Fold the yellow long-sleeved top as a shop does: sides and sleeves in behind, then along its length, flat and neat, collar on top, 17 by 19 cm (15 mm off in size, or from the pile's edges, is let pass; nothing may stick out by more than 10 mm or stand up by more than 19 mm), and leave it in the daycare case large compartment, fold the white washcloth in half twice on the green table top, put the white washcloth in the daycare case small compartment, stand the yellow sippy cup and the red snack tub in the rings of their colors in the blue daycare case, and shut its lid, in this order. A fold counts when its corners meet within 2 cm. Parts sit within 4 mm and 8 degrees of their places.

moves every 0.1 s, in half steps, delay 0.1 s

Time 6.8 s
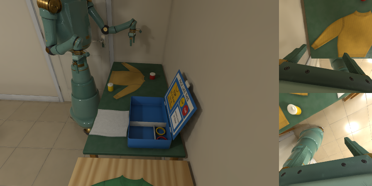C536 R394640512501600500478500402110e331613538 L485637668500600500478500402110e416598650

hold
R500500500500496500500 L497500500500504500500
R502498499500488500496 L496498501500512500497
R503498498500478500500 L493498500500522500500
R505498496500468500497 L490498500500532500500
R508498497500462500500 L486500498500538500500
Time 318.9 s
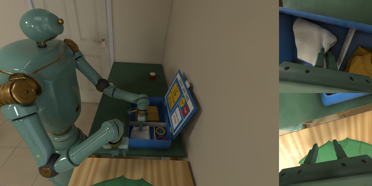C536 R483675357511599509599490498045e417654330 L512703422500596473500527596009e444639459

L510502500503490500500
L510502500502488499500
L510500500502488499500
L508500501500492500500
L506500501500494500500
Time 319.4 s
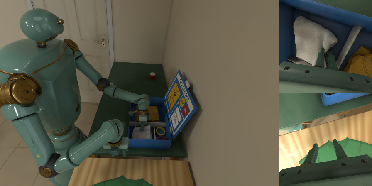C536 R483675357511599509599490498045e417654330 L515703422502597474492526596009e446637458

hold
L500502500
hold
hold
hold
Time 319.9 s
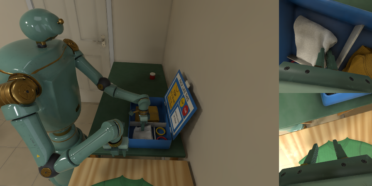C536 R483675357511599509599490498045e417654330 L515703422503596474490526596009e446637458

hold
L498500501500500500510
L498498501500500500515
L498494504
L499488506
L499482508
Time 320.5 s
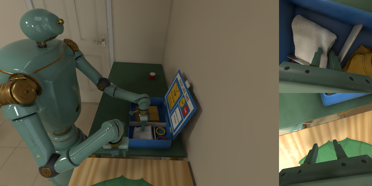C536 R483675357511599509599490498045e417654330 L515702423503596474490526596024e445638459

L500474510
L501472512
L501474512502502499500
L501476512502504499500
L500476510500506497500
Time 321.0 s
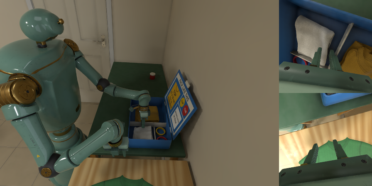C536 R483675357511599509599490498045e417654330 L515696425503597474491526596024e444640461

L502476506499506496500e501506514
L501476502499504496500
L503476498499504496500
L506476495498506494500
L510478493498506494500
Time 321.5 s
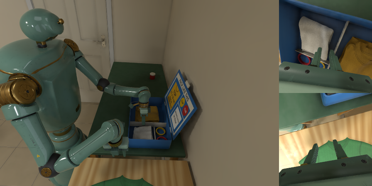C536 R483675357511599509599490498045e417654330 L517690426506596474497527596024e444641463

L510478490497504492500
L512478486497504492500
L512478483498506494500
L513480480500506493500
L511484481498504494500
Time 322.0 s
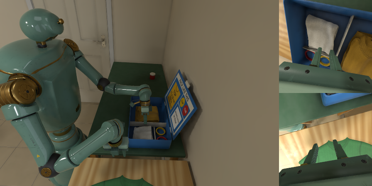C536 R483675357511599509599490498045e417654330 L520684422511595471503528596024e445639461

L509486485499502496500
L505490491500502497500
L502494493
hold
hold
